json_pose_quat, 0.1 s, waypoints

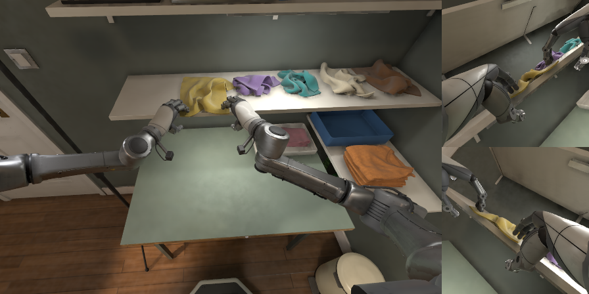R 685 -69 1146, 64 30 -71, 64 30 71, 62, tips 12 11 134, 25 90 135, 6 89 136, -11 90 131. L 686 106 1144, 67 -33 -67, -60 29 -74, 51, tips 13 -17 134, 25 -83 135, 6 -84 135, -11 -85 131. Base. Camera 134 -4 1623, 64 -4 -76, -6 -100 0
{"right": {"position": [0.685, -0.069, 1.146], "rotation": [0.207, 0.496, 0.779, 0.322], "gripper": 0.062, "thumb": [0.012, 0.011, 0.134], "index": [0.025, 0.090, 0.135], "middle": [0.006, 0.089, 0.136], "ring": [-0.011, 0.090, 0.131]}, "left": {"position": [0.686, 0.106, 1.144], "rotation": [0.216, -0.485, 0.774, -0.345], "gripper": 0.051, "thumb": [0.013, -0.017, 0.134], "index": [0.025, -0.083, 0.135], "middle": [0.006, -0.084, 0.135], "ring": [-0.011, -0.085, 0.131]}, "base": [0.000, 0.000, 0.000]}

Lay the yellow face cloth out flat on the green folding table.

{"right": {"position": [0.688, -0.069, 1.146], "thumb": [0.012, 0.012, 0.134], "middle": [0.006, 0.090, 0.136], "ring": [-0.011, 0.090, 0.132]}, "left": {"position": [0.688, 0.104, 1.146], "rotation": [0.223, -0.482, 0.768, -0.358], "gripper": 0.045, "thumb": [0.014, -0.020, 0.134], "index": [0.025, -0.080, 0.135], "middle": [0.006, -0.080, 0.135], "ring": [-0.011, -0.081, 0.131]}}
